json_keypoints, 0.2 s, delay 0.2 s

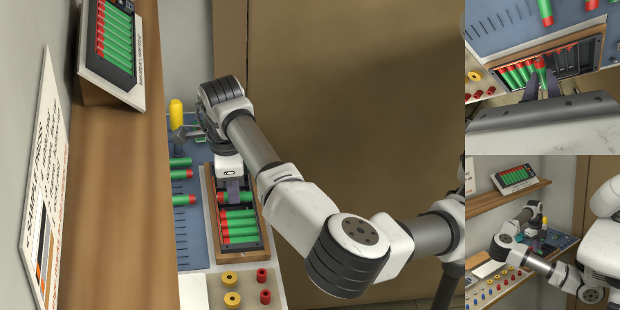R 598 -252 55, -9 2 -100, -28 -96 1, 17. Camera 899 635 1021, -23 -69 -68, -95 32 0
{"arm": {"points": [608.9, -254.8, 174.7, 603.5, -234.9, 55.1, 593.1, -270.0, 55.3]}}

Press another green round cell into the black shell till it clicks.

{"arm": {"points": [607.7, -254.5, 172.6, 599.4, -238.0, 53.2, 593.3, -266.0, 53.2]}}
